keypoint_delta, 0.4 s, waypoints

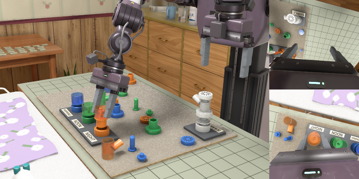R -94 421 946, -25 93 -27, -76 -2 65, 40. L 222 247 834, 0 100 0, 61 0 -79, 110. Base. Camera 1371, 0 35 94, 100 -1 0

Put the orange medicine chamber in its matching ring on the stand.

R496512498503502505510504499 B500500500
